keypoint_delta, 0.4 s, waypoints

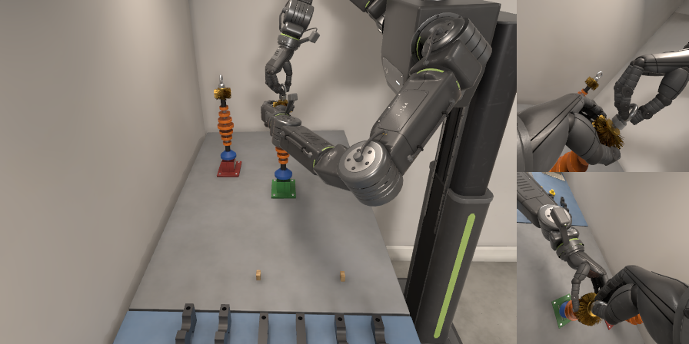R 59 317 1034, 21 97 10, -88 23 -41, 3, tips 12 30 104, 17 45 105, 3 47 106, -11 49 101, -23 42 92. L 52 365 1038, 48 9 87, 88 1 -48, 49, tips 12 -8 104, 18 -70 105, 3 -70 105, -10 -70 102, -24 -67 92. Base. Camera 663, -2 49 87, 100 4 0

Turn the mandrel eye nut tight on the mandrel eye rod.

R492499519494503447500500477t503517494i500488495m501492496r500500500l500501500 L499500499488500508514501494t500478496i499512499m500506499r500504500l500500500 B500500500
